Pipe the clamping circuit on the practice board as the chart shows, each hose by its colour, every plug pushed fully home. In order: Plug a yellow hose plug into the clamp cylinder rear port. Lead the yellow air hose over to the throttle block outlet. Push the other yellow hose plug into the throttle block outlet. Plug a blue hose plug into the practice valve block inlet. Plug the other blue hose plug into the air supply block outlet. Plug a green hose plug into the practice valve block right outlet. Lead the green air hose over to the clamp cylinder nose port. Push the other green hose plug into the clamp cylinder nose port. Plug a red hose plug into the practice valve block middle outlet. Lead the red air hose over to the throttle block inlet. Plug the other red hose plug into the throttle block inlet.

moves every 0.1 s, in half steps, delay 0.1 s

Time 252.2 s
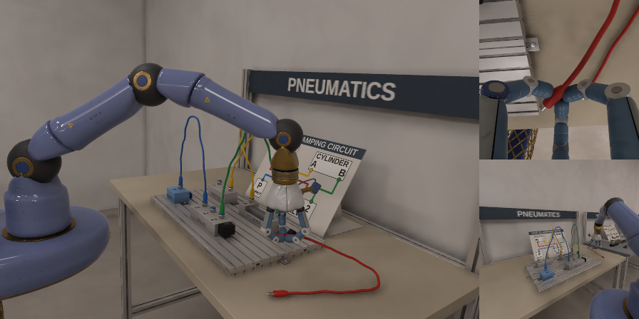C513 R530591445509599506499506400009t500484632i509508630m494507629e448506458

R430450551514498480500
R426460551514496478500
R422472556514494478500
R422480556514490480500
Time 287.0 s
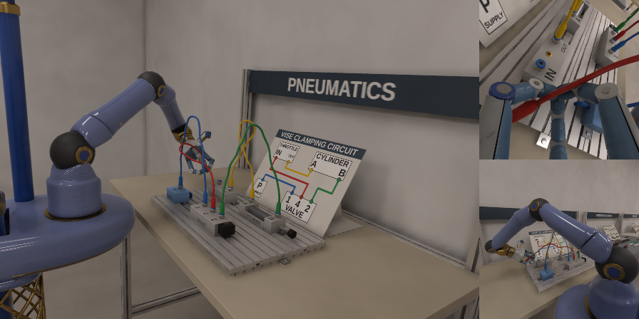C513 R471590576551556435421500438000t500490632i505501634m494501634e427512549

R474542505524500519500t500506496i488496491m512495491
R482542502524502519500t500507495i487495490m514494489
R488538501522502517500t500508495i486494489m515493488
R494532501518500514500t500508494i485493488m516493487
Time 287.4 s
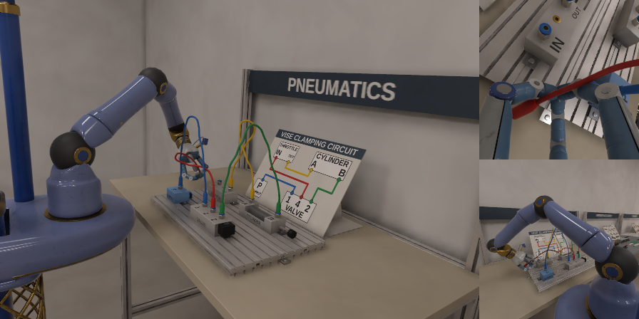C513 R466599578543572445421500438000t500490632i505501633m494501634e431509545

R498526500514500512500t500509494i484493487m517493486
R500516498509500509500t500508495i486494489m515493488
R500508498t500505497i489496493m511496492
Rt500504498i491497494m510497494
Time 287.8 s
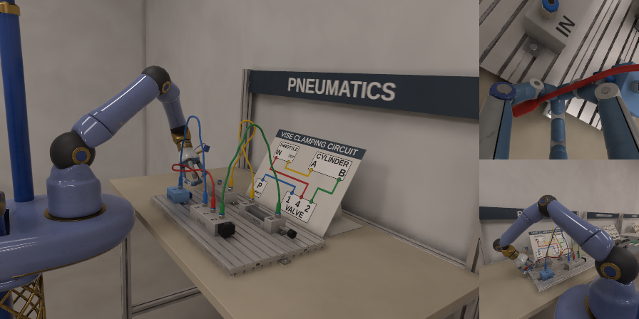C513 R465604578536580453421499438000t500490632i505501633m495501634e433508542

R500500500502500500500
hold
R500498500m510496493
Rt500504497
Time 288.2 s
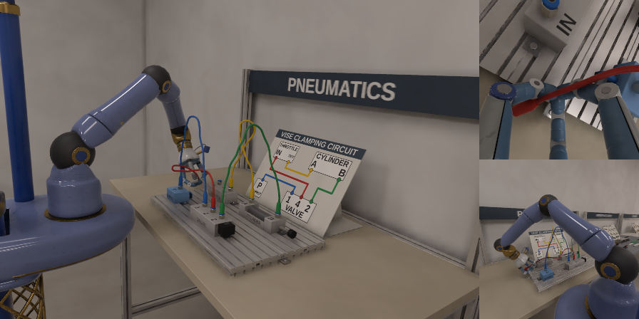C513 R465605578536581454421500438000t500490632i505501634m494501634e434508541

hold
hold
hold
R497500508
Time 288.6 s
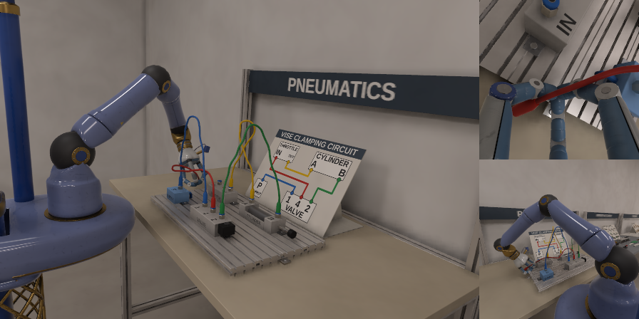C513 R465605578536581454421500438000t500490632i505501634m494501634e434508541

R494502515
R488508522
R487512524
R491514523
